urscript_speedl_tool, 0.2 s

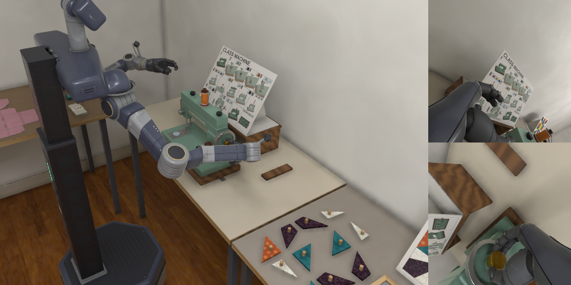R 72 927 1369, -54 0 84, 26 95 17, 27, tips 16 26 124, 25 68 126, 6 69 125, -10 43 56, -22 42 51. L -219 786 1822, 54 0 -84, -84 -2 -54, 62, tips 15 -8 125, 24 -85 126, 6 -85 126, -10 -40 66, -22 -39 60. Base. Camera 1879, 0 56 83, 100 -1 0

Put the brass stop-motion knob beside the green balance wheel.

speedl(in_tool([0.000, 0.000, 0.000, 0.00, 0.00, 0.00]), a=5) # right
rq_move(172) # right
set_thumb([0.003, -0.024, 0.003]) # right
set_index([0.001, 0.018, 0.002]) # right
set_middle([0.001, 0.021, 0.003]) # right
set_ring([0.000, 0.000, 0.000]) # right
set_little([0.000, 0.000, 0.000]) # right
speedl(in_tool([0.000, 0.000, 0.000, 0.00, 0.00, 0.00]), a=5) # left
rq_move(91) # left
set_thumb([0.000, 0.000, 0.000]) # left
set_index([0.000, 0.000, 0.000]) # left
set_middle([0.000, 0.000, 0.000]) # left
set_ring([0.000, 0.000, 0.000]) # left
set_little([0.000, 0.000, 0.000]) # left
set_base([0.000, 0.000, 0.00])
